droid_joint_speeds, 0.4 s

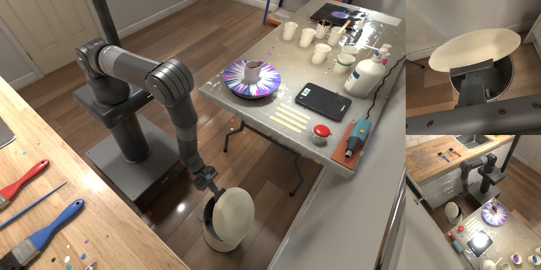R joints 0 73 4 112 4 -49 -4, 630 29 529, 71 1 -71, 0 -100 -1, 0. Camera 827 -291 1457, -40 46 -80, 77 64 -1

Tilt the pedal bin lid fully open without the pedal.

[-0.07, -0.31, -0.09, -0.45, 0.16, 1.29, -0.08, 1.00]
